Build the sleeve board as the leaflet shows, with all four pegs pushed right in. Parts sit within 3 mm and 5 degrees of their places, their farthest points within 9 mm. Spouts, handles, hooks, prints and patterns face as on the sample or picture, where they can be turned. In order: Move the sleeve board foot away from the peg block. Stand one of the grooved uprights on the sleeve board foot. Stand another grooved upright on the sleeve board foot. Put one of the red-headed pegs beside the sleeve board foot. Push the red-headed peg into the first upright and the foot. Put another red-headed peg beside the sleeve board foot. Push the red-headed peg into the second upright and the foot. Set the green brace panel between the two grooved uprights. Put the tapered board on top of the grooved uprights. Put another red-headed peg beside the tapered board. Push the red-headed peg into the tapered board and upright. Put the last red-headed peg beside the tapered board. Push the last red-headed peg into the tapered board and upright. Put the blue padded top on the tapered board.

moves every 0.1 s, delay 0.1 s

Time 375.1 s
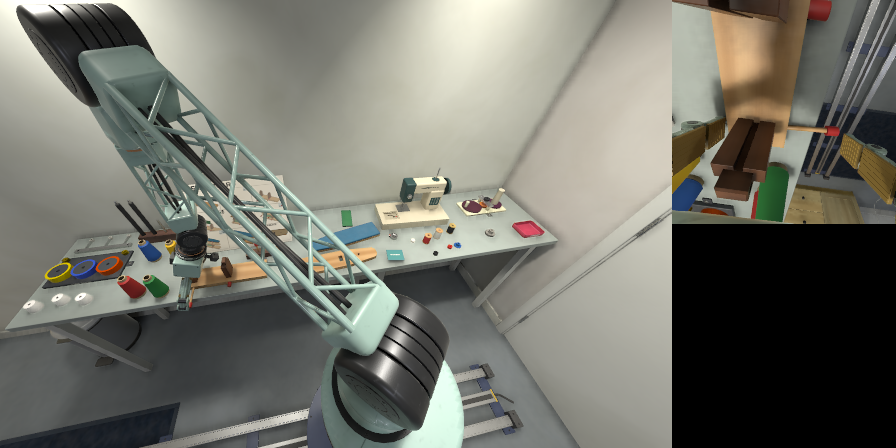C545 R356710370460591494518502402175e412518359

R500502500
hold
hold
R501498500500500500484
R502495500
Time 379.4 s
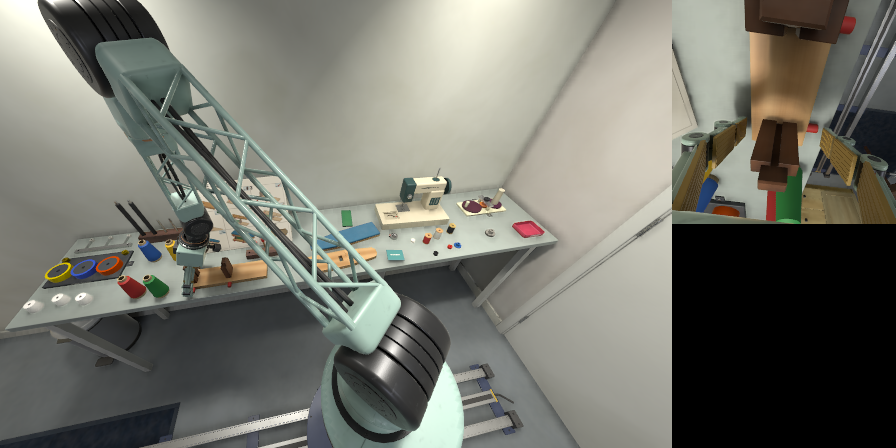C545 R357707377460591492518500402122e417516363

R532484506
R533487507
R526491505
R514497501
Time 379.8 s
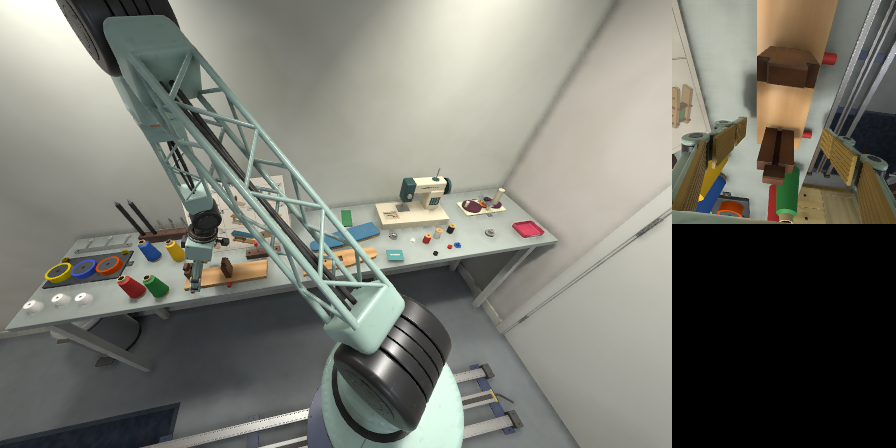C545 R367699380460591494518501402122e425508365

hold
hold
R500501500
R501499500500500500460
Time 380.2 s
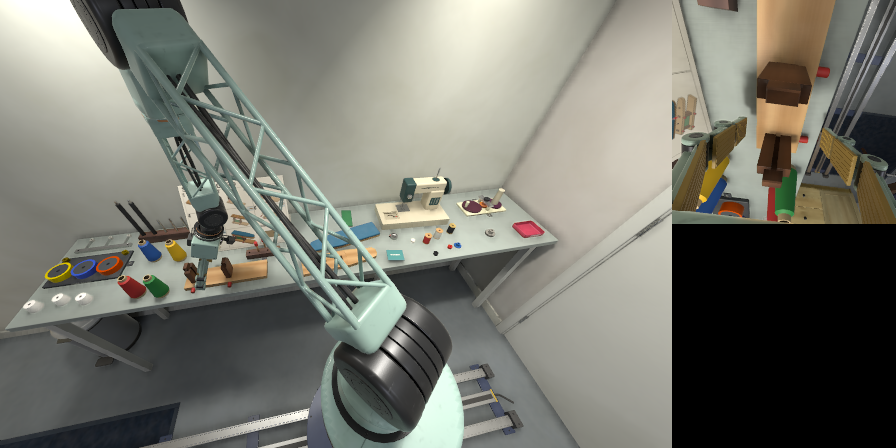C545 R371699380460591493518500402122e427507367

R506493502500499501460
R512486503500497502460
R524474506501496504500
R533466510501495505500
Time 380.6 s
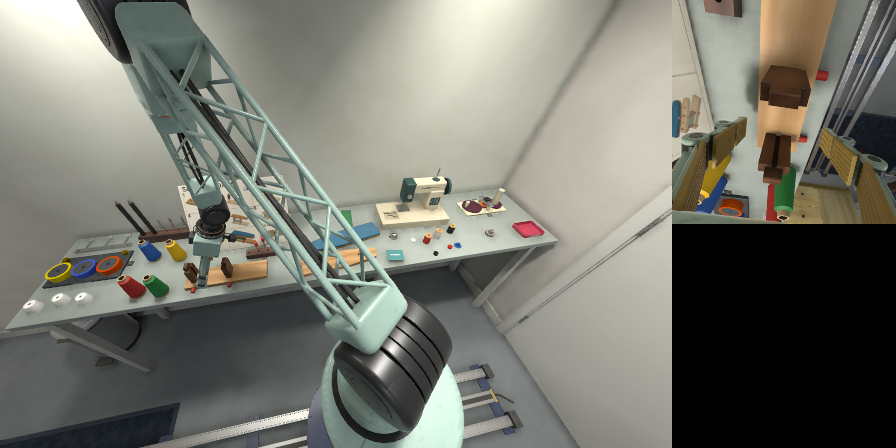C545 R374695381459591493520501402122e430504367

R542464513501497505463
R546469516501499504500
R550477521500504502500
R552485526500509500500
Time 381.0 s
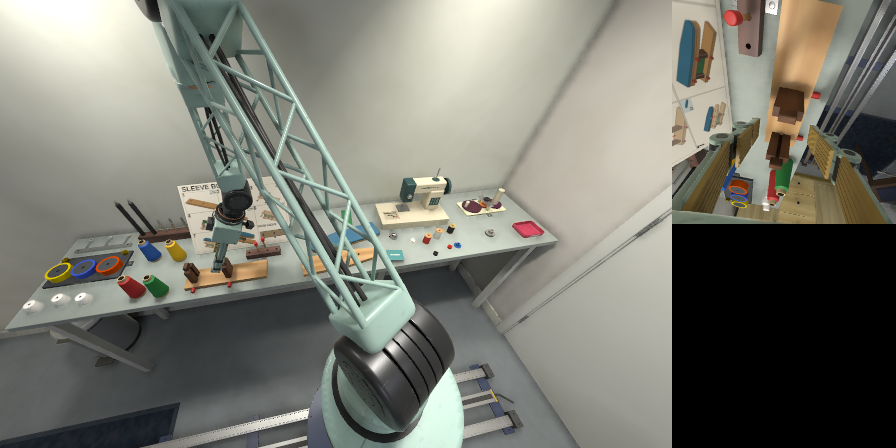C545 R388682386453588494524506403082e449492370

R552495531499514499500
R551500533498518498500
R551504535498523496500
R551507536497527495500
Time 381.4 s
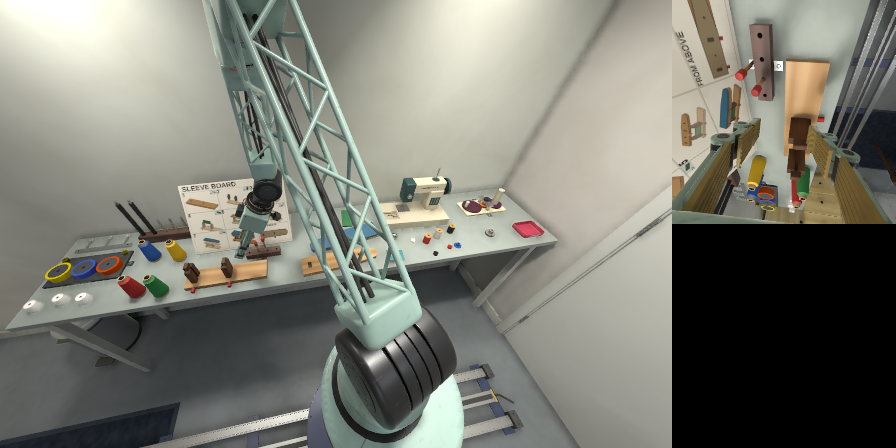C545 R413677399451587502505505400080e466487377

R551510536496529496500
R551511538496531496500
R550511537497531496500
R550511537497531497500
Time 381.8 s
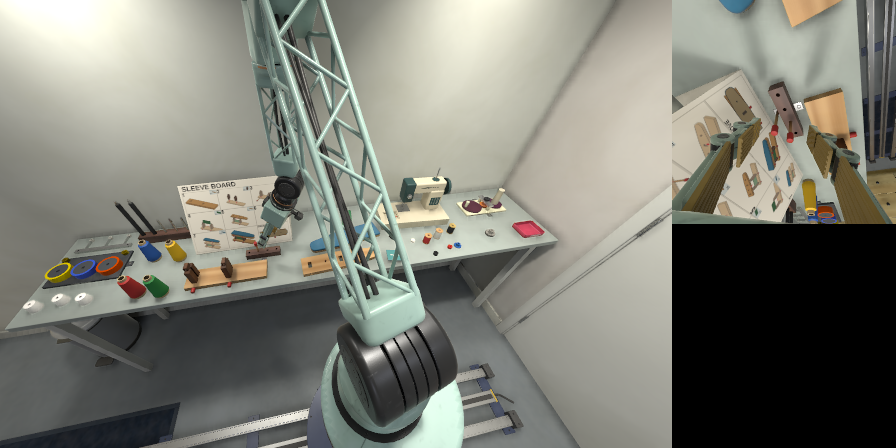C545 R435680415458590515464499407080e478488384

R550512537498530498500
R551512537499529498500
R551511536500527498500
R551511537500525498500
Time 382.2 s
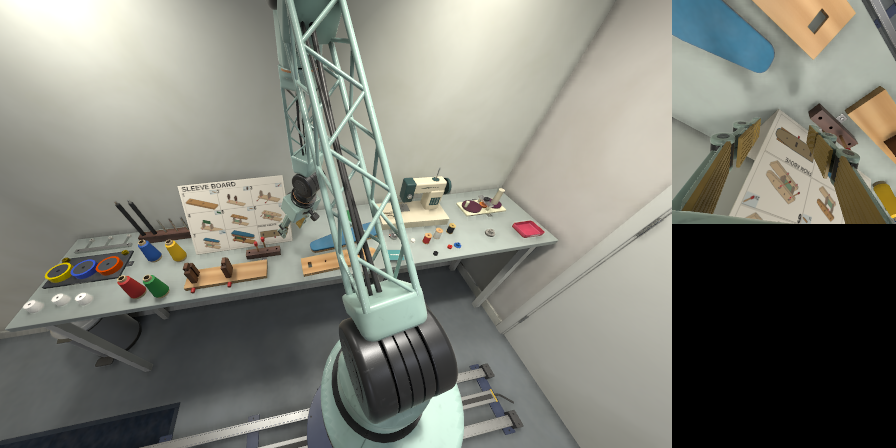C545 R457685430468591527428495431080e489491392

R552511537501523498500
R552511535503521498500
R552510535504519498500
R552509535504518498500
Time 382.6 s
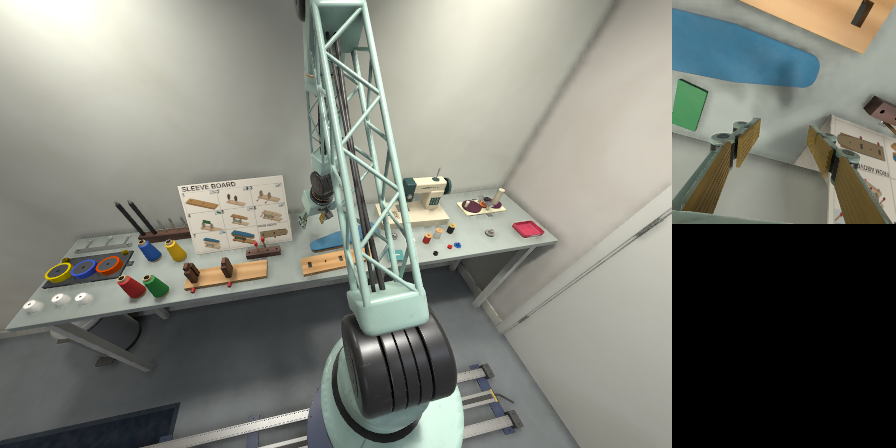C545 R479690445479591535409495458080e501496399

R552510534505516498500
R552510534506515498500
R550509533506515498500
R547508529505514497500
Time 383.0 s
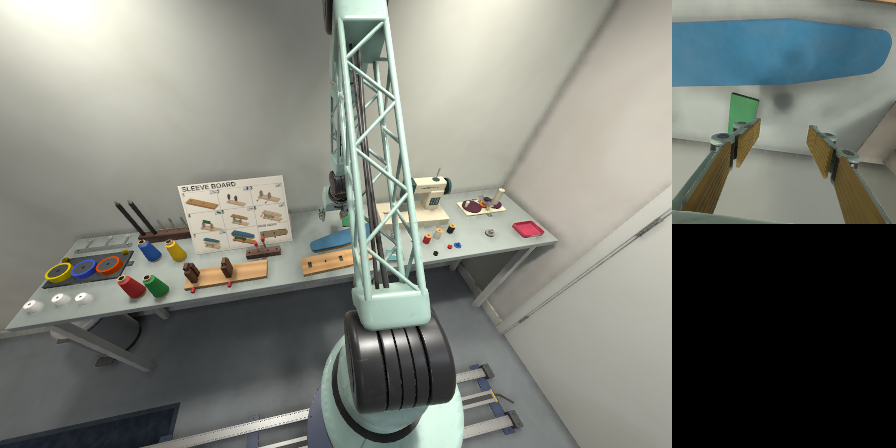C545 R501694460488589544402497480080e513501406

R535506522505510497500
R522503514504507498500
R511502507
hold
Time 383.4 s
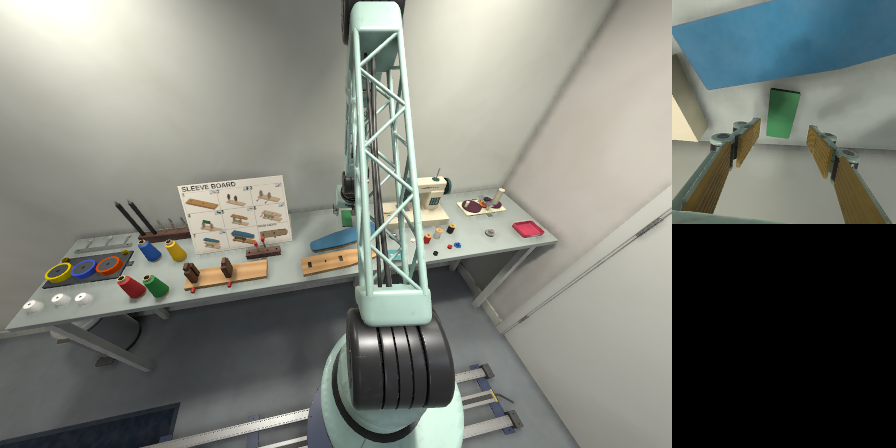C545 R517696470496587550400499494080e521506410

hold
hold
R499506503
R499512506
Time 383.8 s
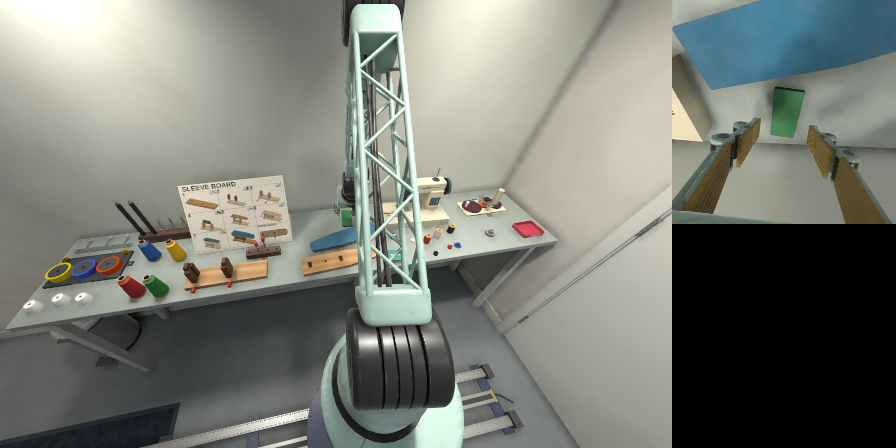C545 R518696470497586551400500496080e521506411

R499520510
R500523511
R500520509
R500512506
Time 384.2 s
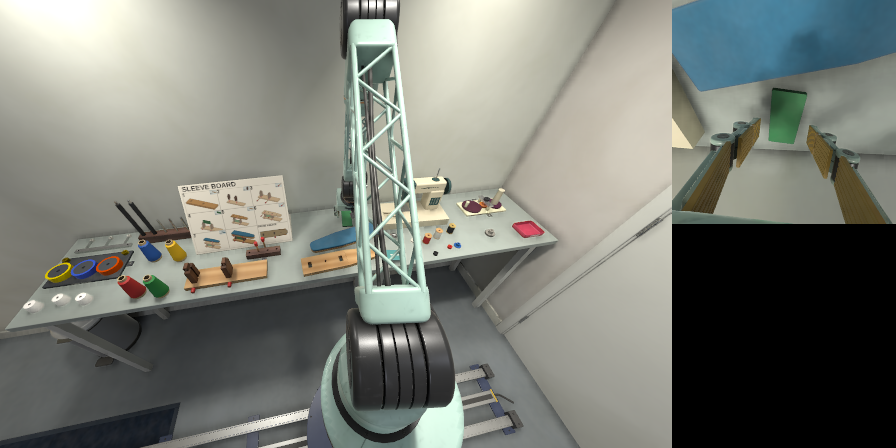C545 R518703473498586550400500496080e520514416

R500505502
hold
hold
R500501501500500500490
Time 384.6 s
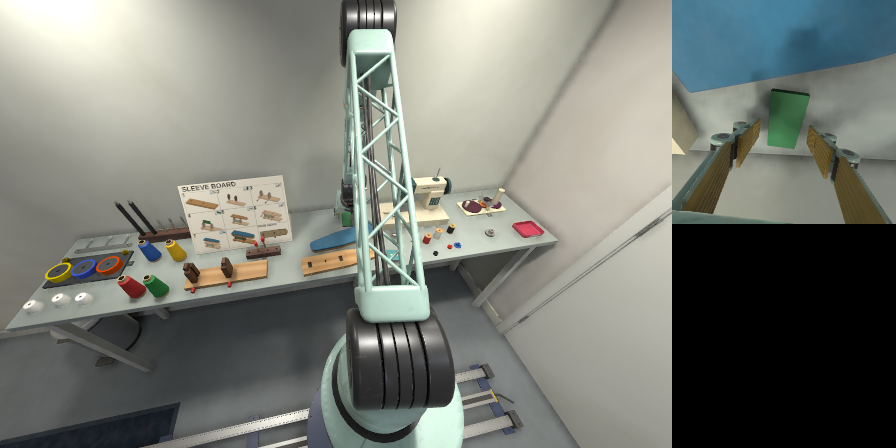C545 R518707475498586551400500496080e520517418

R500501501500500500490
R500501500500500500490
R500501500500500500490
R500502500500500500472
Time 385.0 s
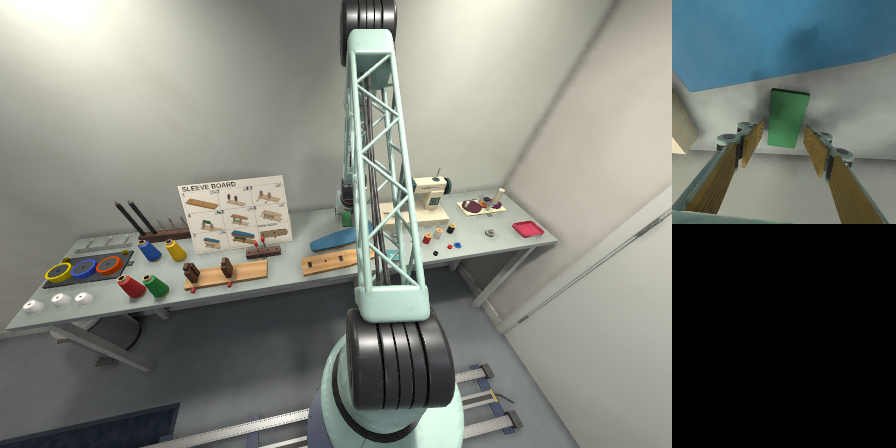C545 R518707475498586551400500496070e520517418

hold
hold
hold
hold
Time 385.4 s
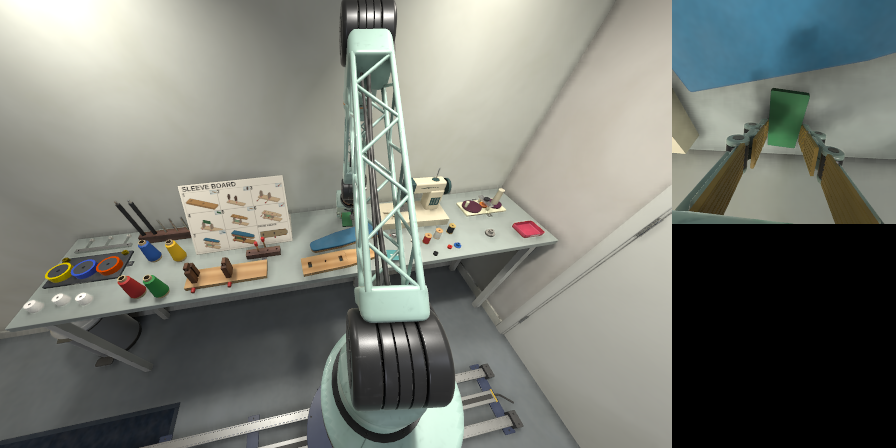C545 R517707476498586551400500496052e520517418

hold
R500501500
R500496500
R498489500500502500500
R492480496501508502500
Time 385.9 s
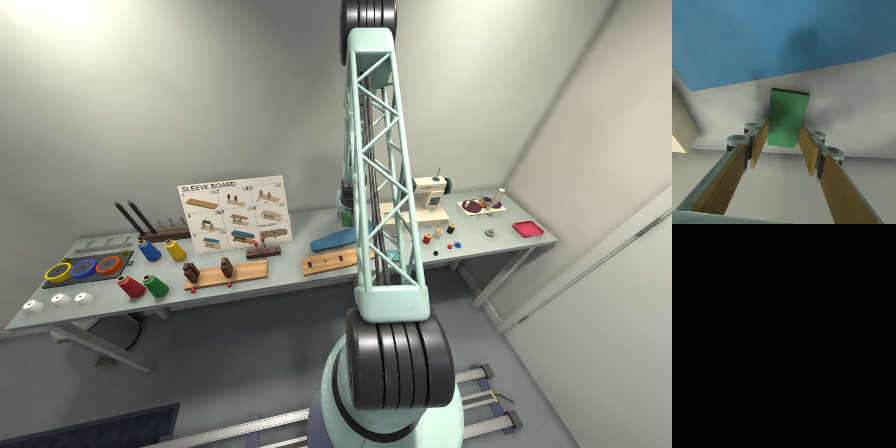C545 R517706475498586551400500496052e520516417

R483474491503514504500
R472475483504520504500
R464479477505524505500
R460483474506523504500
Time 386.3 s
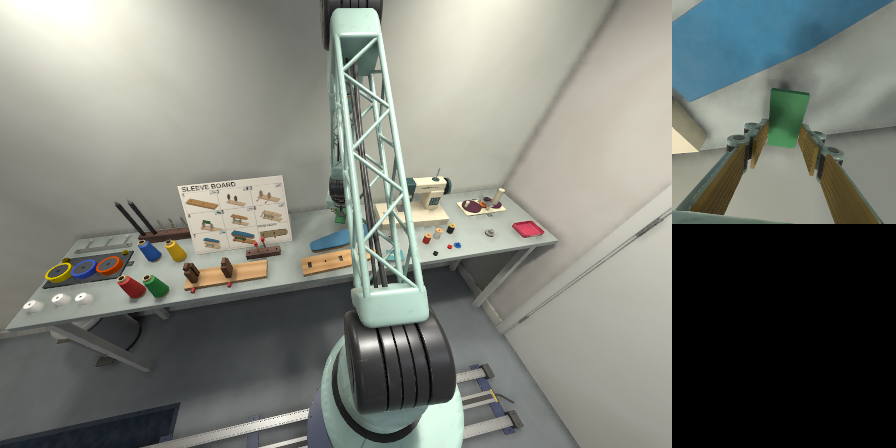C545 R510696471502584554401494515052e510508411

R458485472506520503500
R458487470506517502500
R457487470506514502500
R456486470506512502500
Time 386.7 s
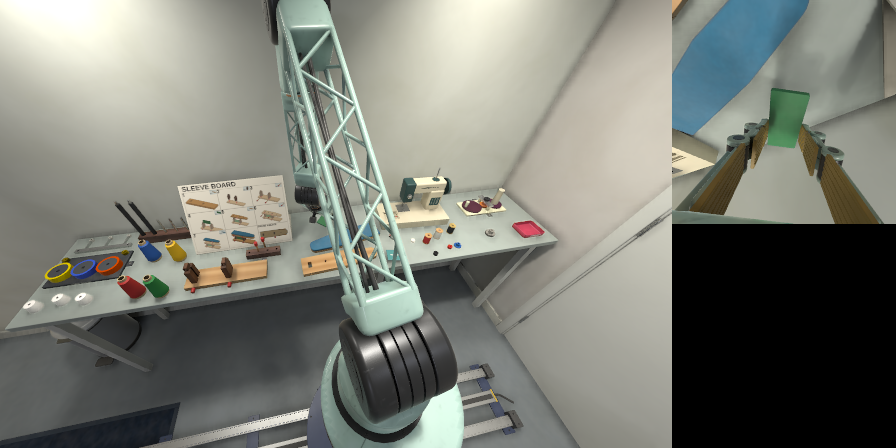C545 R491689458516579559412484545052e484504402

R456487470506511502500
R456488471507510502500
R456488471507508501500
R456489470508507502500
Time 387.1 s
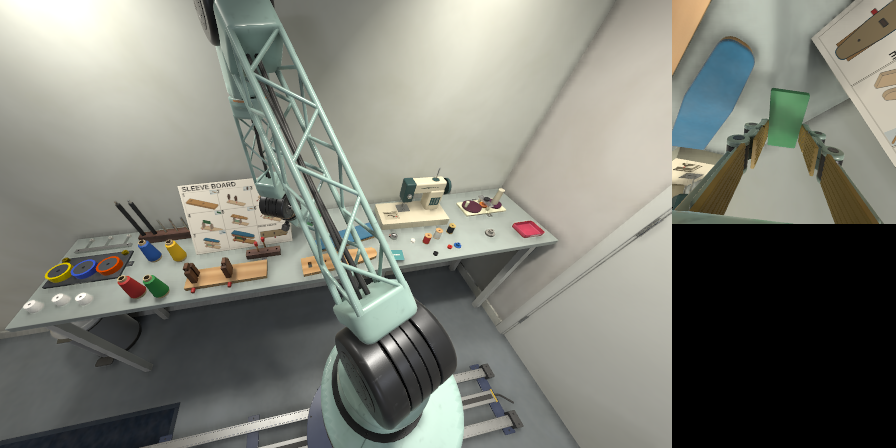C545 R472683445522573564421475556052e459502389

R455488470508507502500
R454489471509506503500
R453489471509506503500
R452489470510505504500
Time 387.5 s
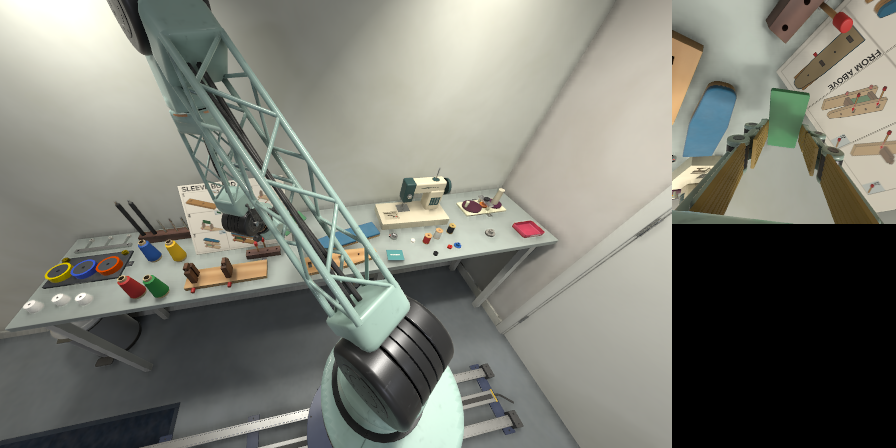C545 R452677432526566570428465560052e436503372

R452489470510505505500
R450489469511505506500
R448489468512505507500
R446490467512506508500
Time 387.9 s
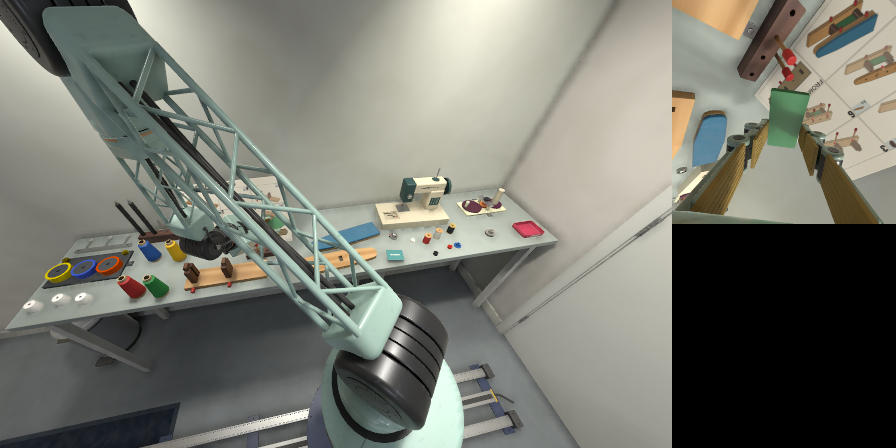C545 R434673420527558577436452559052e416506351

R447490467512506509500
R447491466512506510500
R447493465513505512500
R447495465513506513500
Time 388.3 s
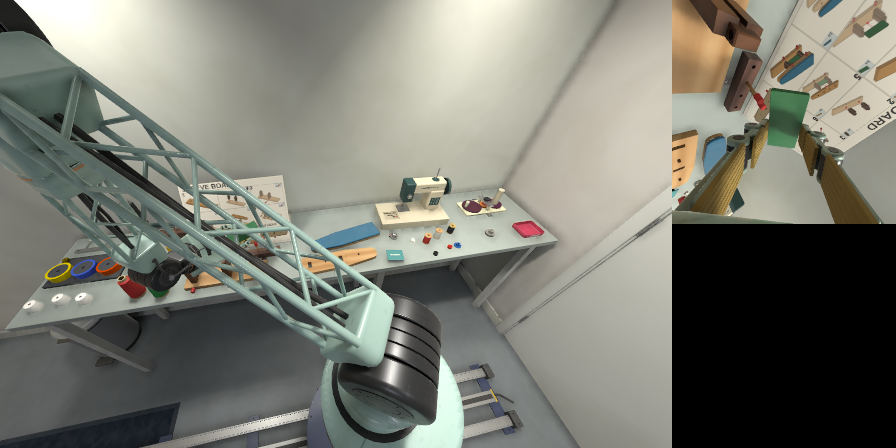C545 R408668403528546584452431554052e401511329

R448498465513507514500
R449504464513508516500
R451510464514509517500
R461516470512509514500
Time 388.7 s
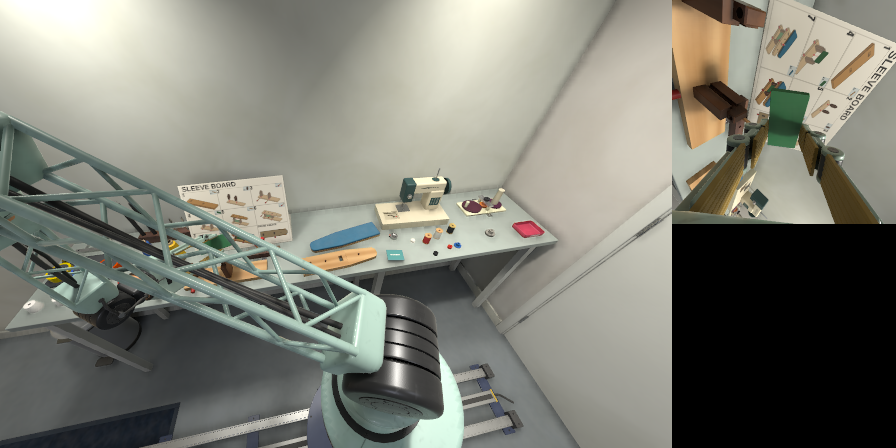C545 R388668389530537588472415545052e388521309

R472521478510508511500
R485519489506504508500
R495514497
R500507501500499501500
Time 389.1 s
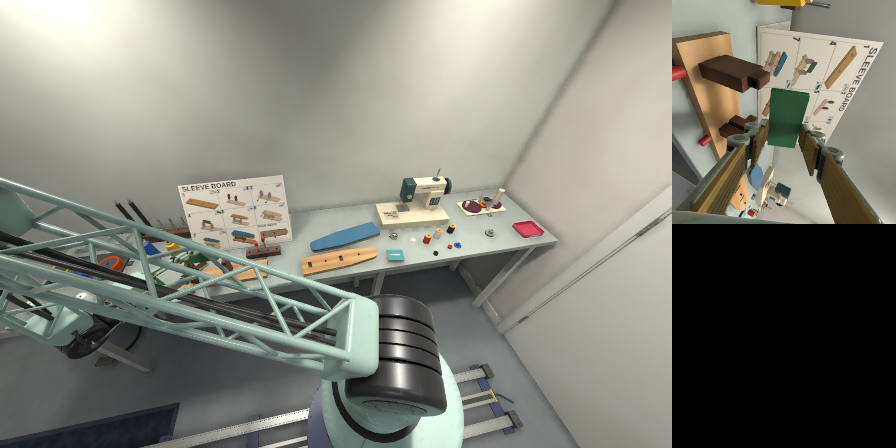C545 R375676378536529589493406533052e379537299

hold
hold
hold
hold
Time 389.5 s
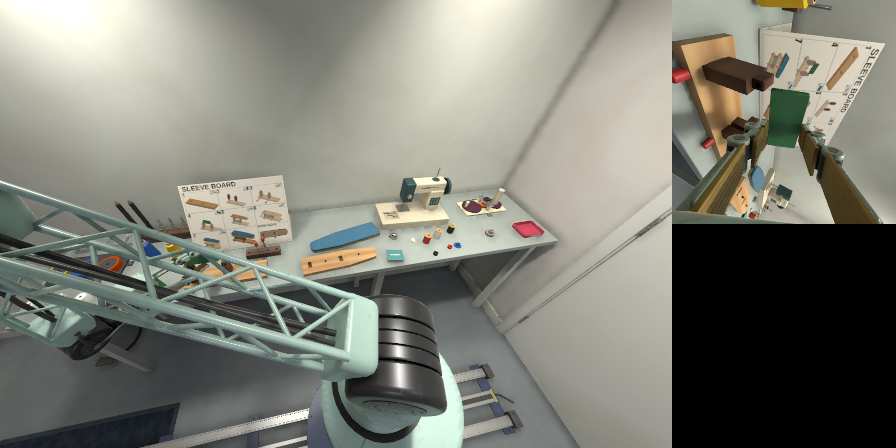C545 R375677378535529589493406533052e378539299

R502501501
R503502503
R502503503
R501505501
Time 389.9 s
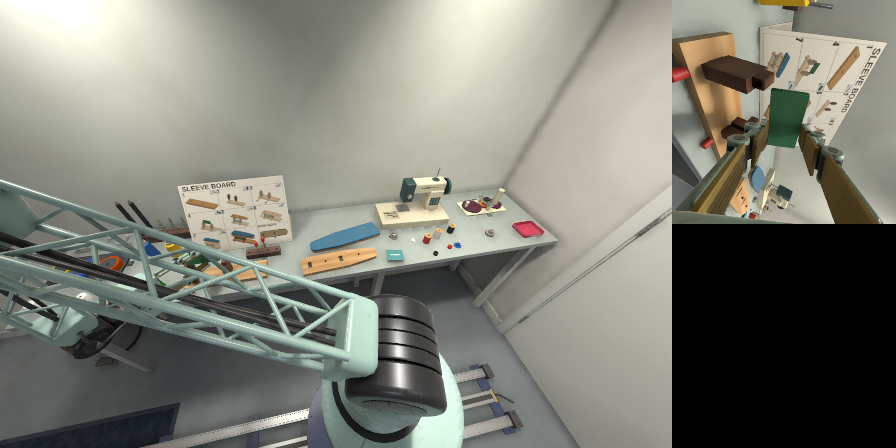C545 R375677379535529589493406534052e378539299

R500506500
R500506500
R501505500499499501500
R501505500
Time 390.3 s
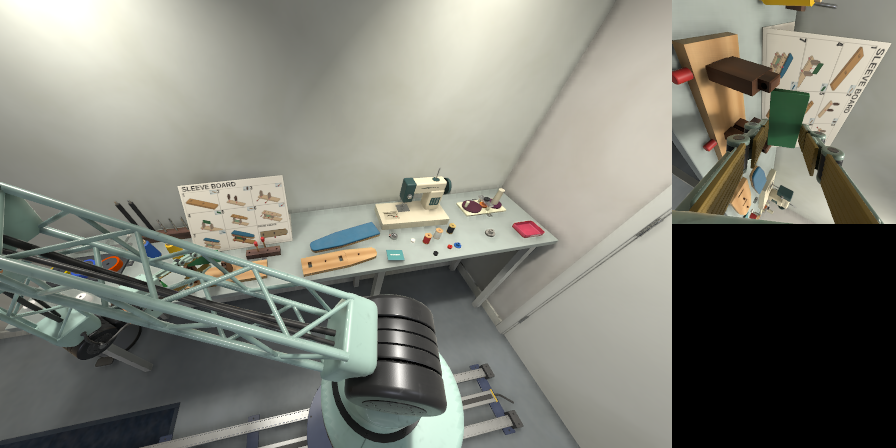C545 R375680379535529589493406533052e377541300

R500506500
R499506500
R500506500
R500505500
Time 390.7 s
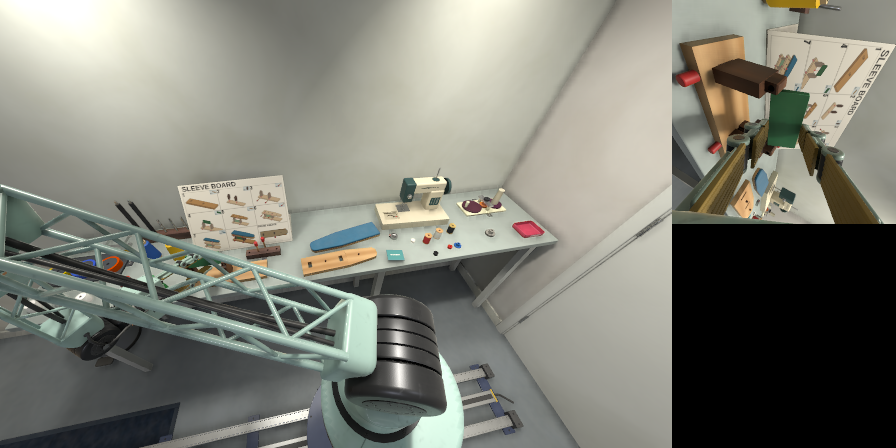C545 R376682379534530589494406534052e376542300

R500503502500500500500
R499502503501500500500
R500503502505500501500
R500503499510500502500
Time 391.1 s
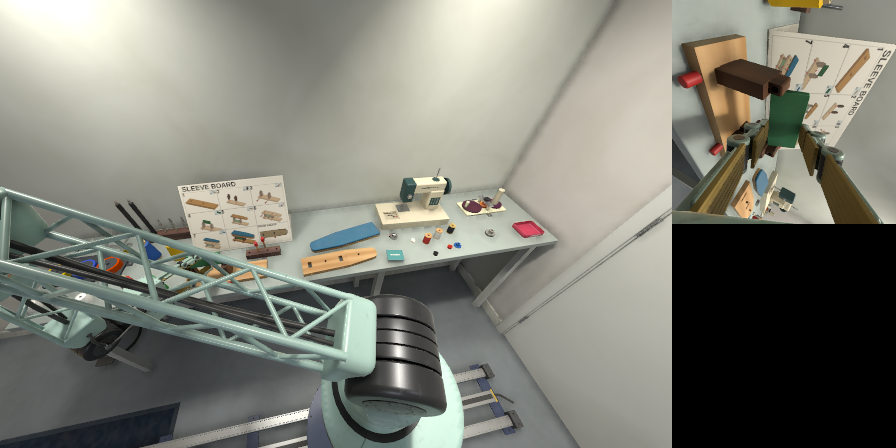C545 R375684380535528589494406533052e375544300

R500505496513499503500
R500505496512499503500
R501505496510500502500
R501505497508500502500
